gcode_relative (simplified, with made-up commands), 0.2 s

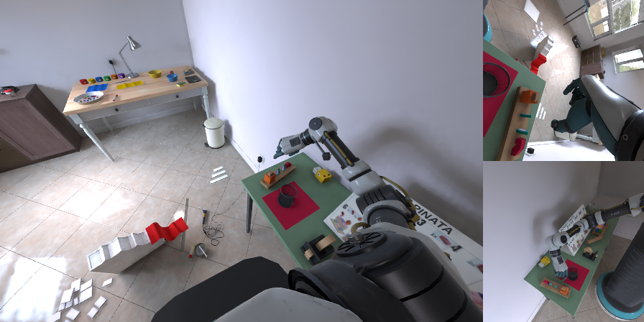R 483 -452 228, 41 -8 -91, 19 98 0, 42, tips 15 7 124, 15 86 125, 6 44 74, -10 40 66, -22 39 60. Base. Head -25 46. Camera 67 -41 769, 63 -29 -72, -42 -91 0

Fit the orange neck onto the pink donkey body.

G91 G1 X-0.9 Y-0.2 Z0.5 A0.1 B0.2 C0.0 S42.4
M100 (base) 4.8 -3.1 2.3
